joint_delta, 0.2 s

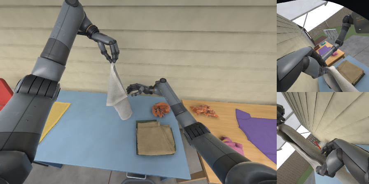R joints 42 13 -14 62 108 -73 8, 605 54 1181, -60 80 -6, 80 60 0, 44, tips 17 17 123, 26 77 124, 6 77 124, -15 77 121. L joints 77 40 -19 61 112 -111 -48, 604 135 1416, -17 -22 -96, 17 95 -25, 0, tips 19 -37 124, 24 -55 126, 6 -51 126, -13 -47 121. Torso joints 862. Base. Head 0 43. Camera 134 0 1622, 73 0 -68, 0 -100 0

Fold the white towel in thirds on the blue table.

R477497489541490519516500t500500500i500500500m500500500r500500500 L501500500499500500500500t501470486i498520491m500511494r500499500 B500500500
